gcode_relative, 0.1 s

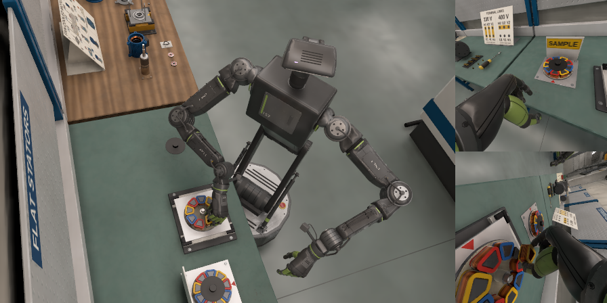R 505 -4 100, 49 -26 -83, 45 89 -1, 20, tips 15 22 124, 15 70 126, 7 45 63, -10 43 56, -22 42 51. L 496 330 143, 5 -42 -90, -99 -10 0, 29, tips 15 -16 125, 15 -77 125, 6 -43 74, -10 -40 66, -21 -39 60. Base. Camera 1048 243 1551, -50 -22 -84, -57 81 12

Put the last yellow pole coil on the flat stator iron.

T1 G91 G1 X0.4 Y0.0 Z-1.2 A0.0 B0.0 C0.0 S4.8
T2 G91 G1 X0.0 Y0.0 Z0.0 A0.0 B0.0 C0.0 S28.9
